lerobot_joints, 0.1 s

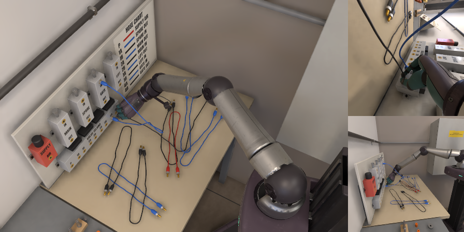R joints 45 83 17 42 -129 -57 6, 714 -309 66, 74 -11 -66, 14 99 0, 1, tips 17 35 124, 16 58 126, 7 45 63, -10 43 56, -21 41 51. Torso joints 792. Base. Camera 245 507 1280, 16 -57 -80, -96 -27 0
{"j1.pos": 45.2, "j2.pos": 83.0, "j3.pos": 16.8, "j4.pos": 42.5, "j5.pos": -129.1, "j6.pos": -56.6, "j7.pos": 6.0, "grip.pos": 1, "thumb_x.pos": 16.6, "thumb_y.pos": 34.9, "thumb_z.pos": 124.1, "index_x.pos": 15.7, "index_y.pos": 57.6, "index_z.pos": 125.6, "middle_x.pos": 6.8, "middle_y.pos": 44.6, "middle_z.pos": 62.8, "ring_x.pos": -9.7, "ring_y.pos": 42.8, "ring_z.pos": 56.2, "little_x.pos": -21.4, "little_y.pos": 41.4, "little_z.pos": 51.1, "t1.pos": 791.6, "forward.pos": 0.0, "left.pos": 0.0, "turn_left.pos": 0.0}

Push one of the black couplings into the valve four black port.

{"j1.pos": 45.8, "j2.pos": 82.9, "j3.pos": 17.4, "j4.pos": 43.5, "j5.pos": -128.5, "j6.pos": -56.1, "j7.pos": 4.2, "grip.pos": 0, "thumb_x.pos": 16.6, "thumb_y.pos": 33.9, "thumb_z.pos": 124.1, "index_x.pos": 15.7, "index_y.pos": 58.6, "index_z.pos": 125.6, "middle_x.pos": 6.7, "middle_y.pos": 44.6, "middle_z.pos": 62.8, "ring_x.pos": -10.0, "ring_y.pos": 42.4, "ring_z.pos": 56.2, "little_x.pos": -20.9, "little_y.pos": 40.5, "little_z.pos": 51.9, "t1.pos": 791.6, "forward.pos": 0.2, "left.pos": 0.0, "turn_left.pos": 0.0}
